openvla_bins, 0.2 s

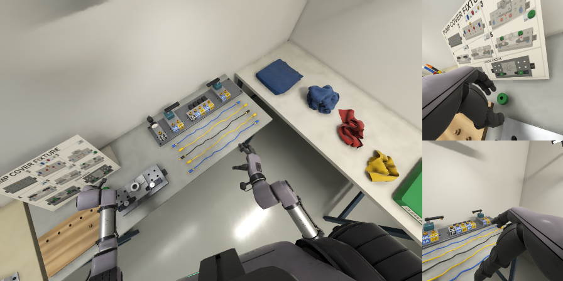R 133 80 693, -48 -15 87, 32 -95 2, 96, tips 15 -12 123, 26 105 124, 5 106 125, -16 106 122, -40 102 103. L -603 278 776, 0 35 94, 97 21 -8, 50, tips 15 -14 124, 23 -79 126, 5 -79 125, -11 -40 66, -27 -37 60. Base. Camera 1765, 0 -36 -93

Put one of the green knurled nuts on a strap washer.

128 128 128 128 128 128 255 128 128 128 128 128 128 128 128 128 128 128 128 128 128 128 106 136 140 128 123 115 134 128 128 128 128 128 128 128 128 128 128 128 128 128 128 128 128 128 128
